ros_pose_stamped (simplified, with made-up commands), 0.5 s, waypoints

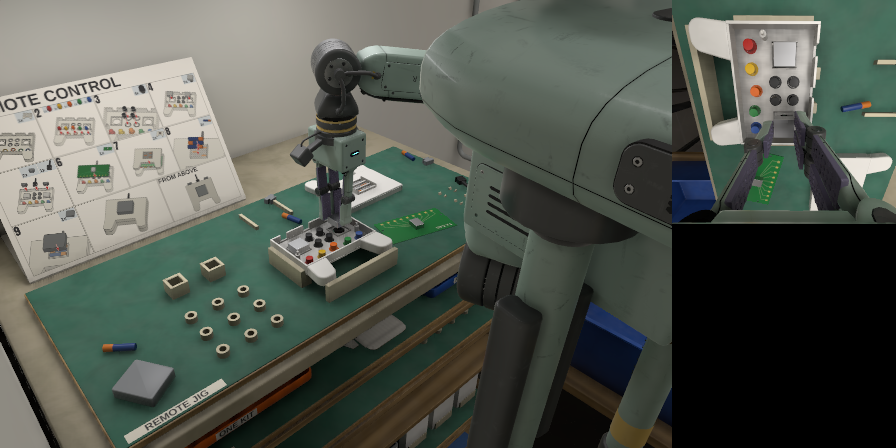R 589 13 80, 0 0 -100, 99 15 0, 25. Base. Camera -83 432 551, 72 -44 -53, -53 -85 -1
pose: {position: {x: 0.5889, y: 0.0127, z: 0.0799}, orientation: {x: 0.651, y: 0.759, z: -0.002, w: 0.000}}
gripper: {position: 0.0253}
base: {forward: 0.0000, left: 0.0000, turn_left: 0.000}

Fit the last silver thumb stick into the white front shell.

pose: {position: {x: 0.5890, y: 0.0126, z: 0.0675}, orientation: {x: 0.653, y: 0.758, z: 0.001, w: -0.002}}
gripper: {position: 0.0214}
base: {forward: 0.0002, left: 0.0002, turn_left: 0.000}
